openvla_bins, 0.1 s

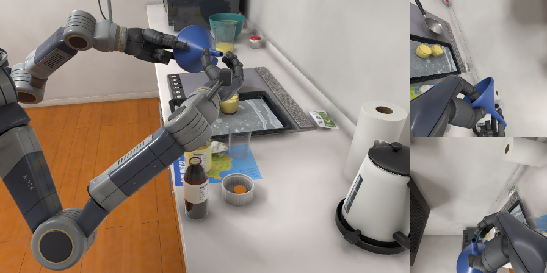R 28 -180 782, -22 -82 53, 84 11 52, 41, tips 15 19 125, 24 75 125, 6 74 125, -10 40 66, -22 39 60. L -50 -214 823, 90 29 -32, -38 16 -91, 0, tips 16 -39 124, 23 -52 125, 9 -51 124, -10 -43 56, -22 -42 51. Camera 678, -1 -83 -55

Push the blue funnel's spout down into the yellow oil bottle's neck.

128 129 127 128 128 128 117 128 127 129 128 130 128 128 131 128 128 128 128 128 128 128 128 128 128 128 128 128 0 128 128 128 128 128 128 128 128 128 128 128 128 128 128 128
